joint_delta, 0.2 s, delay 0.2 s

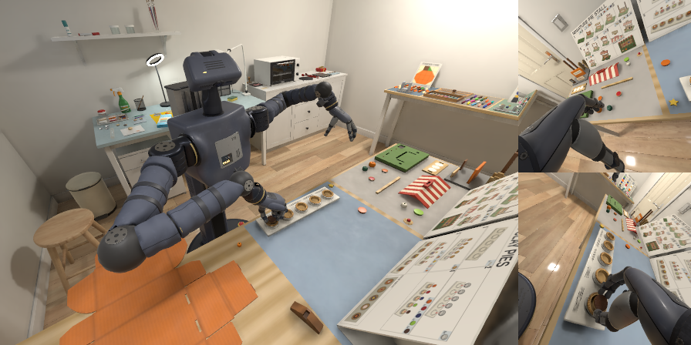R joints 85 50 -87 136 71 -58 29, 378 -61 49, 0 0 -100, 49 87 0, 26, tips 15 24 124, 24 65 126, 6 65 125, -10 41 60, -22 40 54. L joints 95 105 -71 127 83 -80 35, 380 450 170, 0 0 -100, -98 -21 0, 96, tips 15 12 123, 21 -106 124, 4 -106 125, -13 -107 122, -28 -104 102. Torso joints 553. Base. Camera 701 -494 621, -54 62 -57, 76 64 -3

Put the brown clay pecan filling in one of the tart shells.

R496497497498493502502499t500500500i500501500m500501500r500500500l501500501 B500500500
